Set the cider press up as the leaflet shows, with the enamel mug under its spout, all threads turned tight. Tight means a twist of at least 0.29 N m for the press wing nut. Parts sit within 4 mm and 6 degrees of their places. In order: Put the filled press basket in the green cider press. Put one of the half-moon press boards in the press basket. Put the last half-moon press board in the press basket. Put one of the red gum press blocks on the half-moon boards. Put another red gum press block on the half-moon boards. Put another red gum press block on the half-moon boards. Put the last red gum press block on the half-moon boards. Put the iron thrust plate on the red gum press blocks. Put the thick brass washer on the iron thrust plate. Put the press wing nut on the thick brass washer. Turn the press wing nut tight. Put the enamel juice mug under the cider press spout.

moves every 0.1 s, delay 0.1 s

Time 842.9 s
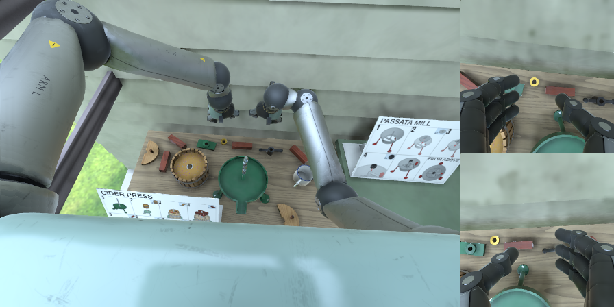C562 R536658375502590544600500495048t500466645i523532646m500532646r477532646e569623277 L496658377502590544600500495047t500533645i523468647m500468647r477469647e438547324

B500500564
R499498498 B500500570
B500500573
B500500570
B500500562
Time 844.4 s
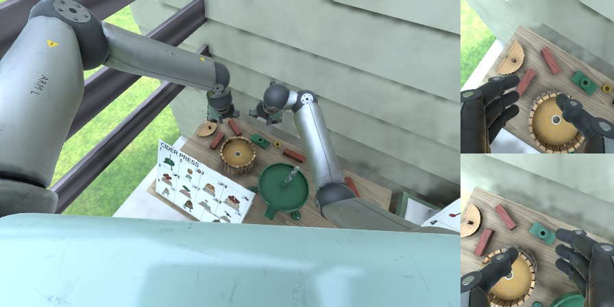C562 R537658373503590543600500495048t500466645i523532646m500532646r477532646e569624274 L496658375503590544600499495047t500533645i523468647m500468647r477469647e438546322

B445481500
B449482500
B456485500
B468489500
B481494500
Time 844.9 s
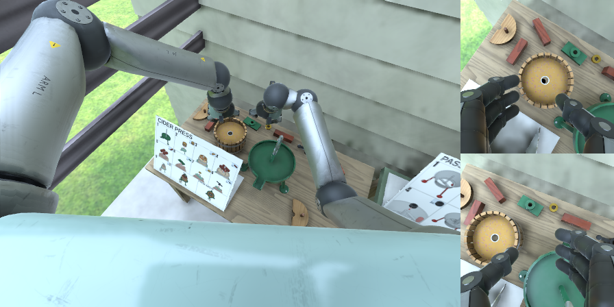C562 R536657376502590544600500495048t500466645i523532646m500532646r477532646e569623279 L496657378502590544600500495047t500533645i523468647m500468647r477469647e438547326

hold
hold
hold
hold
hold
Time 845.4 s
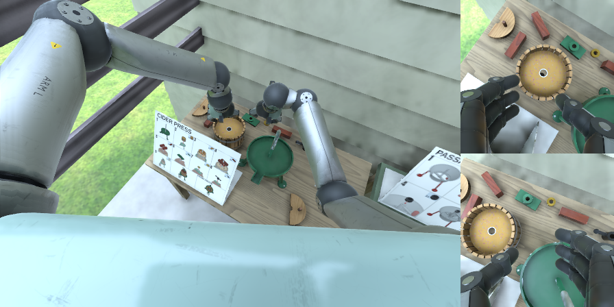C562 R537658375502590543600500495048t500466645i523532646m500532646r477532646e570623276 L496658377502590543600500495047t500533645i523468647m500468647r477469647e439547323

hold
hold
hold
hold
R499500500 L499501500499490496500
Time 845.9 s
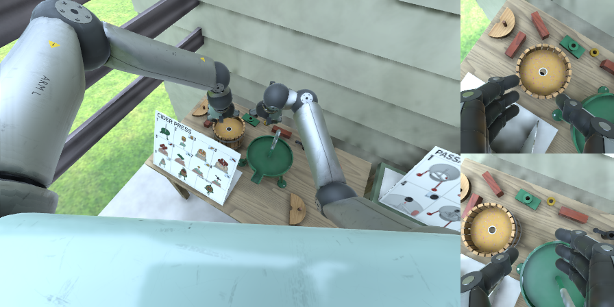C562 R536657375502590544600500495048t500466645i523532646m500532646r477532646e570623277 L496658377502590544600500495047t500533645i523468647m500468647r477469647e438547325

R499501499 L498501500499479491500
R499501499e502499500 L498502501498468486500
R498502500e502500500 L497504502497458482500
R497503501e503499502 L496505503497453481500
R498503503e504498503 L496506503497450481500
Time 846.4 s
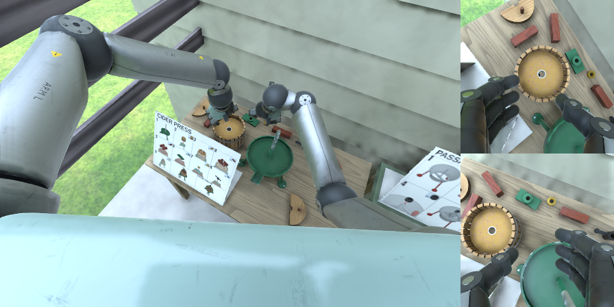C562 R536659375502590543600500495048t500466645i523532646m500532646r477532646e570624276 L496659378501591541590481540047t500533645i523468647m500468647r477469647e436553324

R498504503e503497503 L496506503497450481500
R497504502e503498503 L496506503498450481500
R496504502e503498504 L496506503498450482500
R495505503e503497504 L496506503498450483500
R496506504e502496504 L496506504498450484500
